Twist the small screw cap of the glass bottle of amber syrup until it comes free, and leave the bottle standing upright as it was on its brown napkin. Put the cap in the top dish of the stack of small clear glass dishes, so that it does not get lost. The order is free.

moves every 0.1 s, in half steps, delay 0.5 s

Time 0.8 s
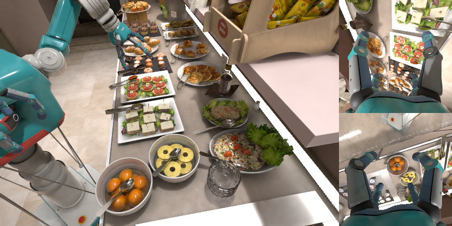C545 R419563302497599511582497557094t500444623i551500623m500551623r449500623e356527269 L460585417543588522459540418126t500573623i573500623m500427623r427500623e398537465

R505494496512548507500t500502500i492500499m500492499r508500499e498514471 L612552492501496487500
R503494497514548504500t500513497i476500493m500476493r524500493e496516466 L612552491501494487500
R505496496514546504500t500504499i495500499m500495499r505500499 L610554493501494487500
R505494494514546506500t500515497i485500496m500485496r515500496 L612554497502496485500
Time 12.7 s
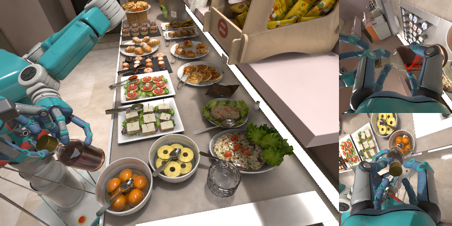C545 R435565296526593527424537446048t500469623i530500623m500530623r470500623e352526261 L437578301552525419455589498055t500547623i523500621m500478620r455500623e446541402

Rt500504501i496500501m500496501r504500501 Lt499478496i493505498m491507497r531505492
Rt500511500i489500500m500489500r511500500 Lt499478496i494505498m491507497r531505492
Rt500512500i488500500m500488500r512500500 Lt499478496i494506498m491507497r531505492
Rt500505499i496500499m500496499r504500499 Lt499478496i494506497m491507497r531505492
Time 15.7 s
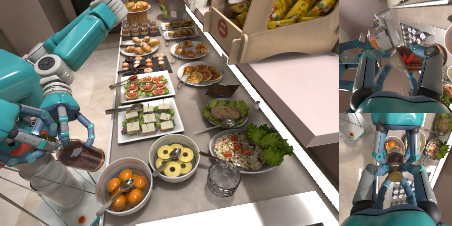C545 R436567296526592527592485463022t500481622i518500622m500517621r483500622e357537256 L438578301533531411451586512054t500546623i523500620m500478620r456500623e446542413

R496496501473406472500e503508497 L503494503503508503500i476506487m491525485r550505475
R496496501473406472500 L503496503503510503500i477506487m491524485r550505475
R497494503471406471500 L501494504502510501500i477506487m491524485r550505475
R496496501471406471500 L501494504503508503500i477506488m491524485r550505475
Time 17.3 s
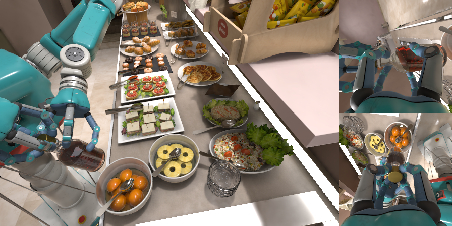C545 R436566296526593527411512544022t500481622i518500622m500517621r482500622e362547253 L438578301504541409451580534054t500546623i523500620m500478620r456500623e441536419

R497498503494478493500t500525483i464499472m500467475r535499473 Li478507489m490524486r550506475
Rt500528481i462499468m500464471r537499469 Li478507489m490524486r550506475
Ri462499468r537499469 L498494501i478507489m490524486r550506475
Ri462499468r537499469 Li479507489m490523486r550506475
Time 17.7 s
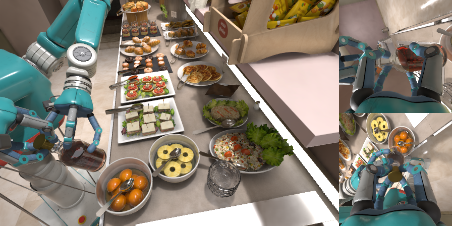C545 R436566296526592528408533477022t500481622i518500622m500517621r483500622e363549253 L439579301498543410451578538054t500546623i523500620m500478620r456500623e437530417

R499500502t500518490i473499484m500476485r526499484 Li479507489m490523486r550506475
R499504504t500503498i495500498m500495498r505500498 Li479507489m489523486r550506475
R499506504t500499500i501500500m500501500r499500500 Li479507489m489523486r550506475
Rt500498500i502500500m500502500r498500500 Li479507489m489523486r550506475
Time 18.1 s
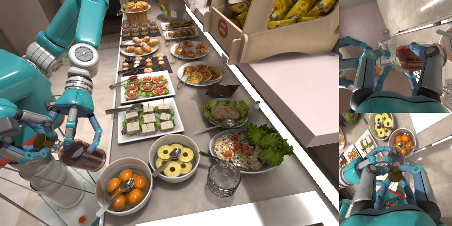C545 R436566296527592528415536462022t500481622i518500622m500517621r483500622e363550253 L439579301496543410451578539054t500546623i523500620m500478620r456500623e436528416

R496492501t500498500i502500500m500503500r497500500 Li479507490m489523486r550506475
R491476496t500494500i506500500m500508500r493500500 Li479507490m489523486r550506475
R483458490t500483500i517500500m500517501r483500500 Li479507490m489523486r550506475
R473444485500500500500t500483500i518500500m500517501r483500501e482468497 Li480507490m489523486r550506475
R461446486t500489501i513500500m500514501 L501498504499496498500i480507490m489523486r550506475
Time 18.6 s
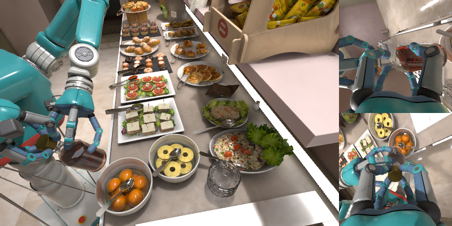C545 R436567296527592528414536463026t500479622i520500623m500518622r481500622e364550253 L439579301497543410451578539054t500546623i523500620m500478620r456500623e436528416

R448466492i506500500 L513504515496486495500i480507490m489523486r550506475
R445486497 L530512531491472492500i480507490m489523486r550506475e552598551
R454494499 L548516542488458489500i480507490m489523486r550506475
R465496500r499500500 L556512548486450487500i480507490m489523486r550506474
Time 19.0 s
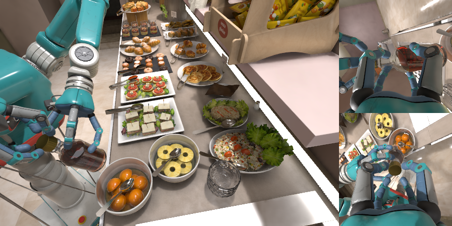C545 R434562294526592528414536463046t500468623i529500623m500528622r471500622e363548253 L439579301497543410451578539054t500546623i523500620m500478620r456500623e436528416

R479498500 L560512556484448488500i480508490m489523487r550506475
L568514562487450491500i480508490m489523487r550506475
L579518571491452498500i480508490m489523487r550506475
R499496502 L583520578493454504500i480508490m489523486r550506474e490518538
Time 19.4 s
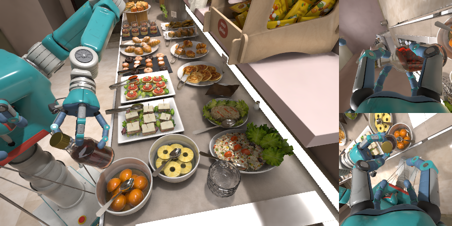C545 R423556292527592528414536463064t500461623i538500623m500538623r462500623e357545247 L444582305512539409449581528054t500546623i523500620m500478620r456500623e443540423

L584520580495456506500i480508490m489523486r550506474e486508539
L585520579496458507500i480508490m489523486r550506474
L585522579496458509500i480508490m489522487r550506475
L585520579496458509500i480508490m489522487r550507475
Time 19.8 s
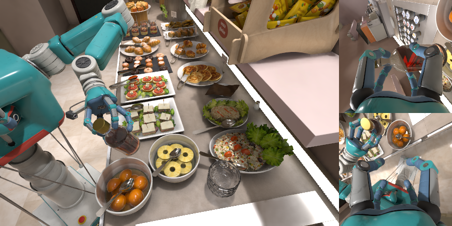C545 R420556292526592528414536463064t500461623i538500623m500538623r462500623e354545244 L460585318548529417449586500054t500546623i523500620m500478620r456500623e447554431

L584520582496458507500i480508490m489522487r550507475
L583518584496460507500i480508490m489522487r550507475
L583516586495460506500i480508490m489522487r550507475e493500510
L581514585495460506500i480508490m489522487r550507474e496502507
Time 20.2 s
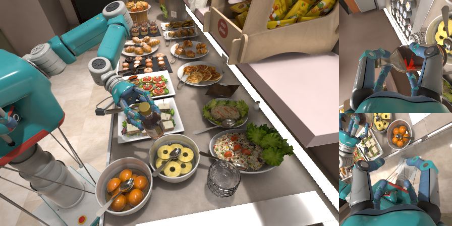C545 R420556292526592528414536463064t500461623i538500623m500538623r462500623e355545244 L480591335571529436448583479054t500546623i523500620m500478620r456500623e444557439

L577512586495460504500i480508490m489522487r550507474e498508507
L577514592494462502500i480508490m489522487r550507474e498508507
L575512593494462500500i480508490m489522487r550507474
L572508596494462500500i480508490m489522487r550507474
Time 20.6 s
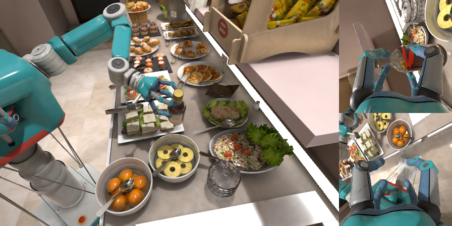C545 R420556292526592528414536463064t500461623i538500623m500538623r462500623e355545244 L499596354586532460452579461054t500546623i523500620m500478620r456500623e442560444

L568508597494464500500i480508490m489522487r550507474
L568506599495466497500i480508490m489522487r550507474
L566504599494466495500i480508490m489522487r550507474
L566504599494466495500i480508490m489522487r550507474
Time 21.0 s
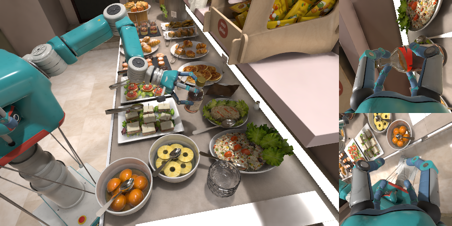C545 R420556292526592528414536463064t500461623i538500623m500538623r462500623e355545244 L517600374593533485464575445054t500546623i523500620m500478620r456500623e441561446

L564504600493466496500i480508490m489522487r550507474e512508484
L564506598494468493500i480509490m489522487r550507474
L562514590495470491500i480509490m489522487r550507474
L555530582497474490500i481509490m489522487r550507474
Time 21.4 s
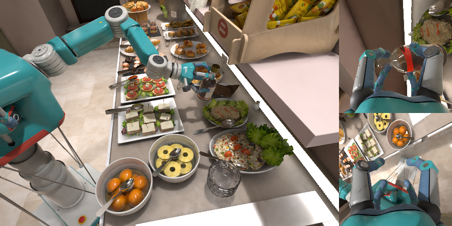C545 R420556292526592528414536463064t500461623i538500623m500538623r462500623e355545244 L533603396594532510482573434054t500546623i523500620m500478620r456500623e442563447

L549546567501482487500i481509490m489522487r550507474
L540556553504488486500i481509490m489522487r550507474
L534562544506492486500i481509490m489522487r550507474
L527558536505494488500i481509490m489522487r550507474e518554455
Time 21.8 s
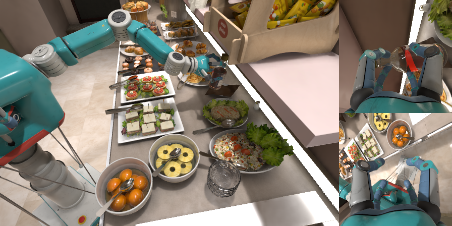C545 R420556292526592528414536463064t500461623i538500623m500538623r462500623e355545244 L548606418590529531502570429054t500546623i523500620m500478620r456500623e444566444

L517550522504496491500i481509491m489522487r550507474e512542457
L507534508i481509491m489522487r550507474e510532470
L499528502i481509490m489522487r550507474e503520482
L496518501i481509490m489521487r550507474
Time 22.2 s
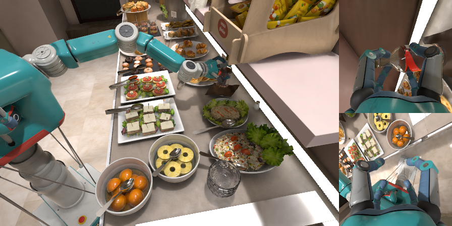C545 R420556292526592528414536463064t500461623i538500623m500538623r462500623e355545244 L559617432588521543518569430054t500546623i523500620m500478620r456500623e450576436

Li481509491m489521488r550507474
Li481509491m489521488r550507474
Li481509491m489521488r550507474
Li481509491m489521488r550508474
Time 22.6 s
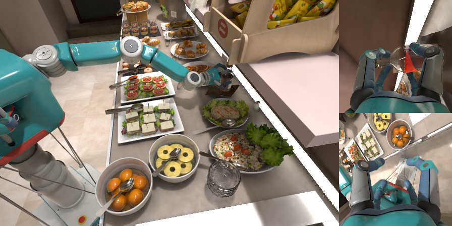C545 R420556292526592528414536463064t500461623i538500623m500538623r462500623e355545244 L563628437587515546523570432054t500546623i523500620m500478620r456500623e453586428

L498498501t499476495i488503495m495514493r534502489
Lt500496499i498501499m499502499r506501499
Lt500501500i501500500m500499500r499500500
Lt500502500i503500500m500497500r498500500
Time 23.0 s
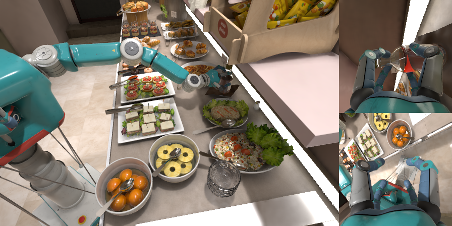C545 R420556292526592528414536463064t500461623i538500623m500538623r462500623e355545244 L563630437587515546523570432054t500546623i523500620m500478620r456500623e453588426

Lt500503500i503500500m500497500r497500500
Lt500505500i510500501m500490501r495500500
Lt500515500i532500503m500467503r485500500
Lt500521499i545500500m500459502r476500499
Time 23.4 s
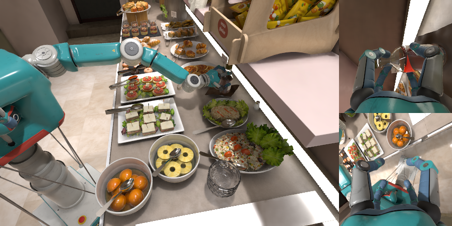C545 R420556292526592528414536463064t500461623i538500623m500538623r462500623e355545244 L563630437587515546523570432056t500547623i523500620m500478620r455500623e453588426

Lt500515500i530500501m500470502r485500500
Lt500503500i513500499m500486499r496500499
Lt500494501m500497500r504500500
hold
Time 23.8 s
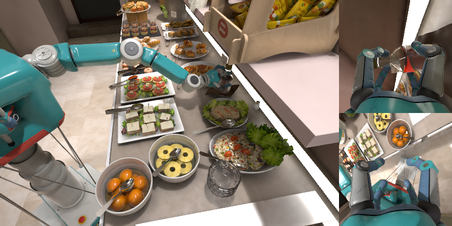C545 R420556292526592528414536463064t500461623i538500623m500538623r462500623e355545244 L563630437587515546523570432066t500552623i529500621m500472620r451500623e453588426

Lt500496500r502500500
hold
hold
hold
L500488500499502502500
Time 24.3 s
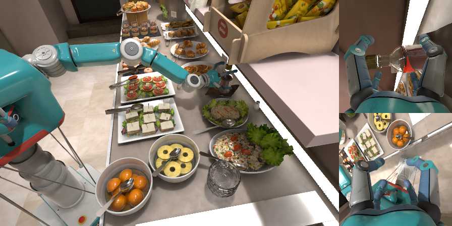C545 R420556292526592528414536463064t500461623i538500623m500538623r462500623e355545244 L563630437587516546523570432111t500563623i562500623m500438623r437500623e453588426

L502470501496506507500
L506448505494508514500
L509428508491512519500
L508422506490514522500
L506438505492512517500
L505460503495508510500
L503480503497504505500
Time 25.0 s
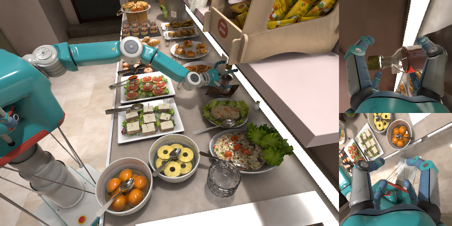C545 R420556292526592528414536463064t500461623i538500623m500538623r462500623e355545244 L563628436588518544520570431110t500562623i562500623m500438623r438500623e453585428

hold
L498496501
hold
L498498501t500494500i492500500m500506500r508500500
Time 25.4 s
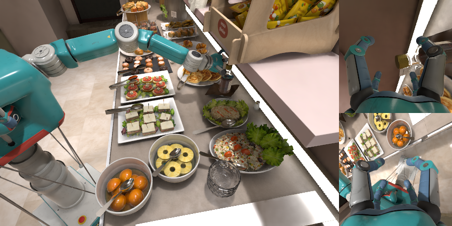C545 R420556292526592528414536463064t500461623i538500623m500538623r462500623e355545244 L565614437588533535504567426110t500562623i562500623m500438623r438500623e450574434

L499500502t500489500i487500500m500511500r513500500
L499502504i487500500m500511500r513500500
Lt500492500i487500500m500511500r513500500
L499500502t500495500i487500500m500511500r513500500
Lt500496500i487500500m500512500r512500500
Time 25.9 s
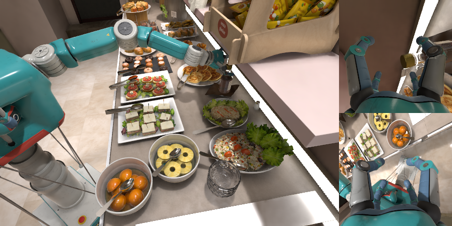C545 R420556292526592528414536463064t500461623i538500623m500538623r462500623e355545244 L565612438588535533501566425109t500561623i562500623m500438623r438500623e450573434

Lt500495500i489500500m500512500r511500500
Lt500493500i495500500m500505500r505500500
Lt500491500i497500500m500505500r504500500
Lt500498500
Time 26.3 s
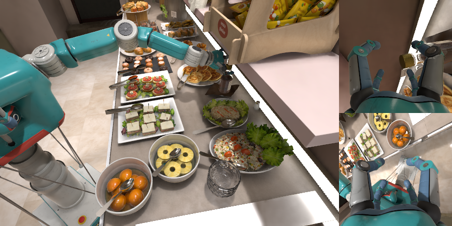C545 R420556292526592528414536463064t500461623i538500623m500538623r462500623e355545244 L565613438588535533501566425086t500550623i547500623m500451623r453500623e450573434

Lt500497500i492500499m500509499r508500499
Lt500494500i494500500m500506500r506500500
Lt500488500i489500500m500512500r512500500
Lt500488500i490500501m500511500r510500501
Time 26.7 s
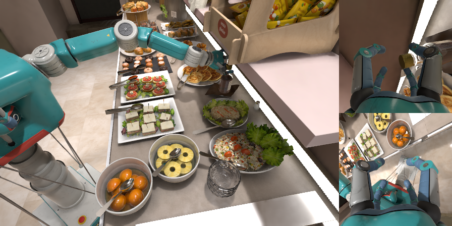C545 R420556292526592528414536463064t500461623i538500623m500538623r462500623e355545244 L565613438588535533501566425069t500544623i536500623m500461623r463500623e450573434

Lt500488500i496500501m500505500r504500501
Lt500497500i495500500m500505500
Lt500497498i497500498m500504498r506500497
Lt500495497i491500496m500510496r514500494
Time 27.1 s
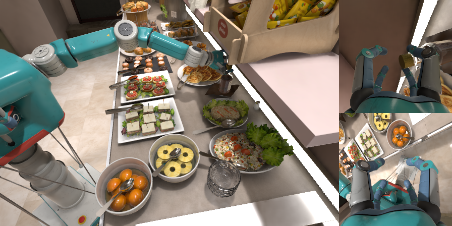C545 R420556292526592528414536463064t500461623i538500623m500538623r462500623e355545244 L565613438588535533501566425056t500538623i531500622m500468623r469500623e450573434

Lt500494497i491500496m500509496
L498494501t500493498m500507497
L498486501t500491497i495500498m500505498r511500496
L498478501t500490497i496500499m500504499r512500496
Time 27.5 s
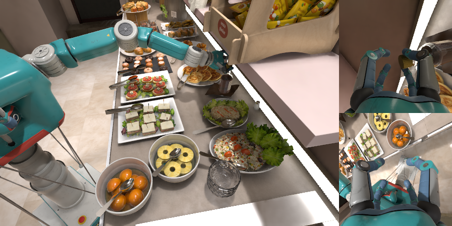C545 R420556292526592528414536463064t500461623i538500623m500538623r462500623e355545244 L565613438588535533501566425039t500529624i524500623m500476623r473500624e450573434

L498472501i496500498m500504498r512500495
L498472501i498500499m500502499r511500496
L498482501t500493498i504500501m500497501r506500498
Lt500495499i507500503m500493503r503500499
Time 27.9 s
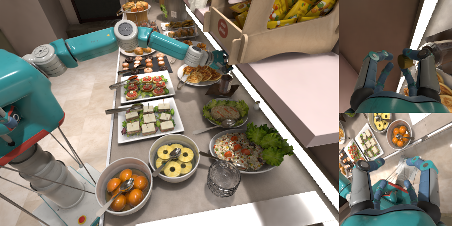C545 R420556292526592528414536463064t500461623i538500623m500538623r462500623e355545244 L565612438588535533501566425031t500529623i515500619m500485619r478500622e450573434

hold
hold
L494496485501504502500
L488498464501508502500
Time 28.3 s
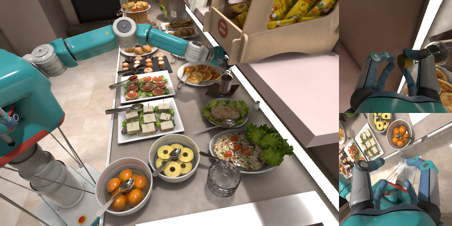C545 R420556292526592528414536463064t500461623i538500623m500538623r462500623e355545244 L565607438588535533501566425028t500530623i512500618m500488618r479500622e450571435

L482498437499512502500
L474500412499518502500
L469500394499524502500
L467500385499526504500e498480494
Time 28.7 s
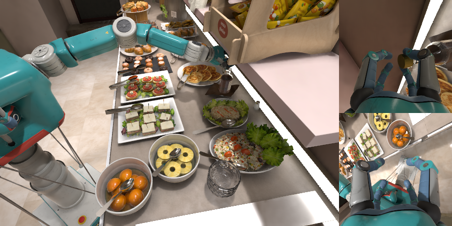C545 R420556292526592528414536463064t500461623i538500623m500538623r462500623e355545244 L565607438588535532501566425034t500530623i518500621m500482621r478500622e449571435

L465500381499526504500
L464500377499526504500
L465500379500526506500
L467500380500526506500
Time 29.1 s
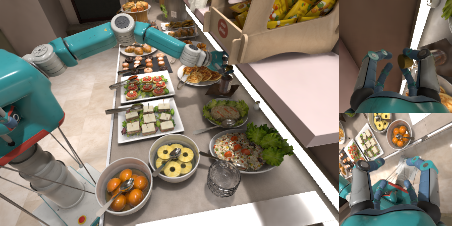C545 R420556292526592528414536463064t500461623i538500623m500538623r462500623e355545244 L561608421590537522491566425035t500530623i518500621m500482621r478500622e448568437

L467500378500528508500
L465500381502528508500e512490457
L465500381502526508500
L465498381501526510500
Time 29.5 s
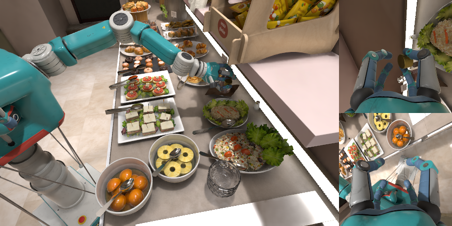C545 R420556292526592528414536463064t500461623i538500623m500538623r462500623e355545244 L554608395591540504474565428035t500530623i519500621m500482621r478500622e449565434

L465500381503526512500
L465500381503526512500
L466498376503526512500
L468498382503526512500e504498426
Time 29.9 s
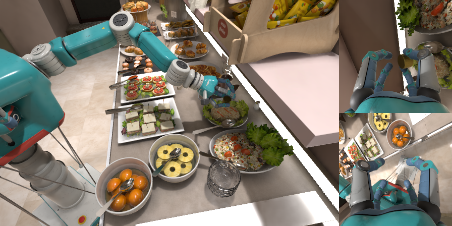C545 R420556292526592528414536463064t500461623i538500623m500538623r462500623e355545244 L546609368588546486457564436035t500530623i519500621m500482621r478500622e451564427

L469498394503524510500e500498429
L474498412502520508500
L480498439502514506500
L488498464499508504500
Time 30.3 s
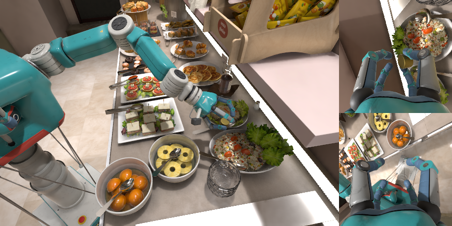C545 R420556292526592528414536463064t500461623i538500623m500538623r462500623e355545244 L539610341579553471440561448035t500530623i519500621m500482621r478500622e454563414

L494496485
hold
hold
L504506491502502501500
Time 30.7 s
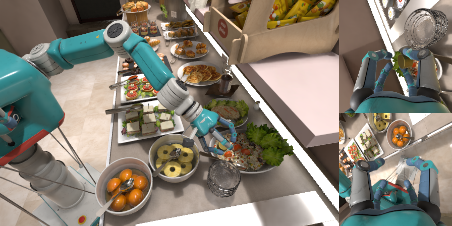C545 R420556292526592528414536463064t500461623i538500623m500538623r462500623e355545244 L533610319570559460428557460035t500530623i519500621m500482621r478500622e454563399

L508516477504502505500
R498498501 L512528463507500508500
L515534458507500508500
L512536461505502509500
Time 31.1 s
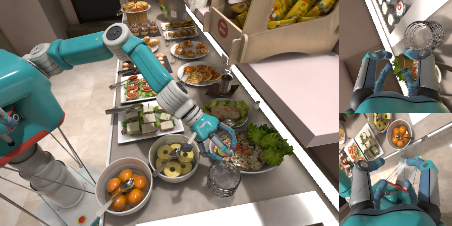C545 R420556292526592528414536463064t500461623i538500623m500538623r462500623e355545244 L532610315568560458427556462035t500530623i519500621m500482621r478500622e454564396

L509536472504502507500
L504532486
L503528495
L502524499
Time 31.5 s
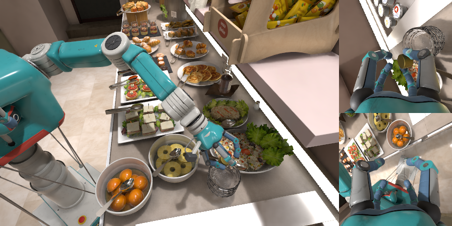C545 R420556292526592528414536463064t500461623i538500623m500538623r462500623e355545244 L534615309565565460424554464035t500530623i519500621m500482621r478500622e454568388

L502522501
L500512500
hold
Lt500494498i499500499m500502499r506500498
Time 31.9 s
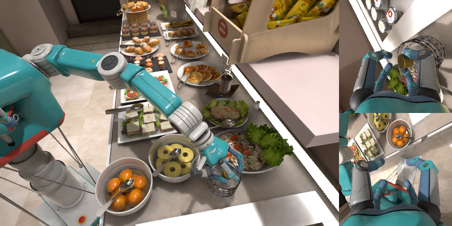C545 R420556292526592528414536463064t500461623i538500623m500538623r462500623e354545244 L536624304562568461421552466035t500530623i519500621m500482621r478500622e451578375

Lt500493498i497500499m500503499r508500498
Lt500492497r508500497
Lt500495498i501500500m500499500r505500498
Lt500498499i508500502m500491502r497500500
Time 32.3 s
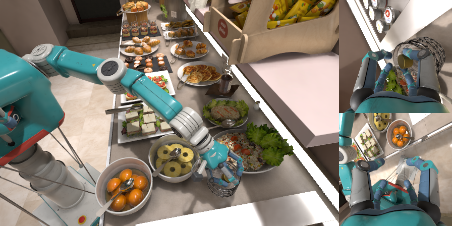C545 R420556292526592528414536463064t500461623i538500623m500538623r462500623e354545244 L537627304562568460421552466034t500530623i519500621m500482621r478500622e450582372

Lt500501500i513500503m500486503r493500501
Li512500503r493500501
Lr494500501
Lt500502500r495500500
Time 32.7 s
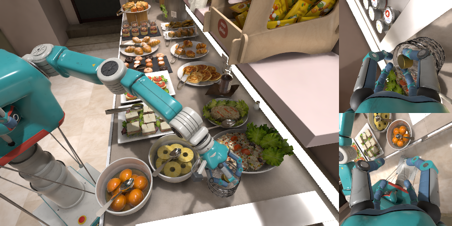C545 R420556292526592528414536463064t500461623i538500623m500538623r462500623e355545244 L537627304561568460421551466031t500529623i516500620m500484620r478500622e450582372

hold
hold
Lt500502501r497500500
hold
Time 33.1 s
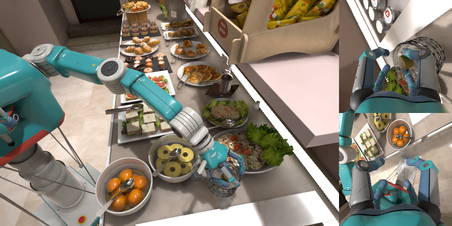C545 R420556292526592528414536463064t500461623i538500623m500538623r462500623e355545244 L537627304561568460421551466043t500529623i528500623m500472623r472500623e450582372

Lt500502501
hold
L499498502t500506500i504500500m500496500r493500500
L499486502t500516500i513500500m500487500r484500500
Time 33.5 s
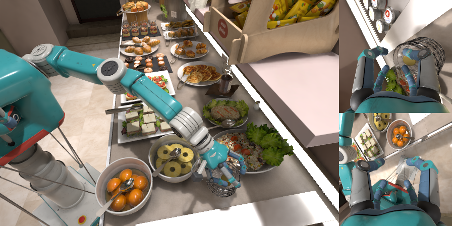C545 R420556292526592528414536463064t500461623i538500623m500538623r462500623e355545244 L537627304561568460421551466045t500529623i530500623m500470623r470500623e450582372

L495468504t500525499i518500500m500481500r475500499
L488452508t500524498r475500498
L477442515t500513499m500490500r481500498
L461442524t500505499r495500499
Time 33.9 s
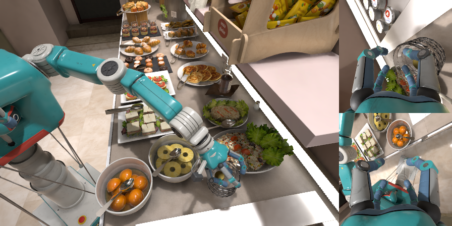C545 R420556292526592528414536463064t500461623i538500623m500538623r462500623e355545244 L537627304561568460421551466046t500530623i530500623m500470623r469500623e450582372

L447446534t500495501r506500501
L442452538t500493501i501500500r509500501
L444456535
L454464528r504500501
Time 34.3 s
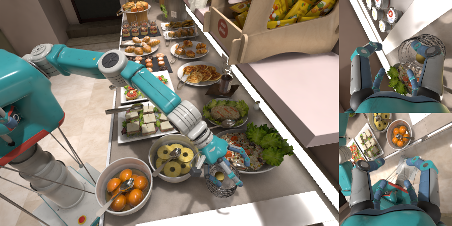C545 R420556292526592528414536463064t500461623i538500623m500538623r462500623e355545244 L535621305562568461421552466086t500554623i546500624m500454623r446500622e451577376

L470476517
L484486509
Lr501500500
hold
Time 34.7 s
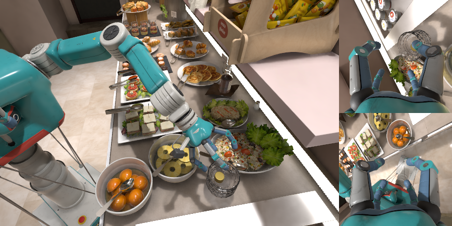C545 R420556292526592528414536463064t500461623i538500623m500538623r462500623e355545244 L524610312562568461422552466086t500551623i548500623m500451623r448500623e453562392

hold
hold
hold
hold
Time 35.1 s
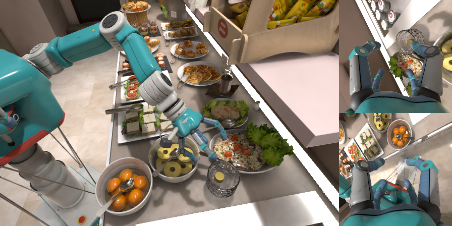C545 R420556292526592528414536463064t500461623i538500623m500538623r462500623e355545244 L519606315562568461421552466084t500549623i548500623m500451623r451500623e453556400

hold
hold
hold
hold
